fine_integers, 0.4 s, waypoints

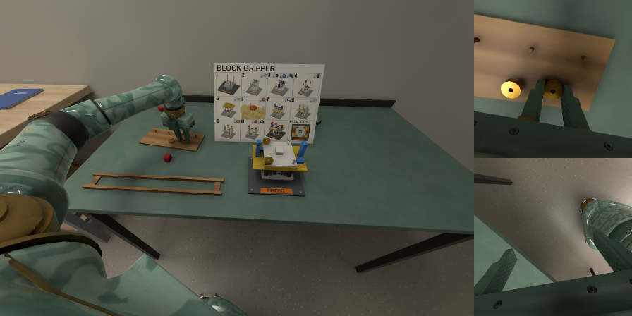R 386 -350 198, 1 0 -100, -100 5 -1, 110. L 530 479 24, 0 0 -100, 23 -97 0, 25. Base. Head 29 46. Camera 184 39 445, 61 33 -72, 48 -88 0
38648,-35033,19788,-21619,22710,-53,11000,52954,47868,2428,31198,3649,-73,2466,0,0,0,4990,7992

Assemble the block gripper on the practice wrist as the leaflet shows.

38688,-35038,19761,-21622,22714,-48,11000,52984,47731,3977,31194,3919,21,23,2,-7,-3,4976,8001
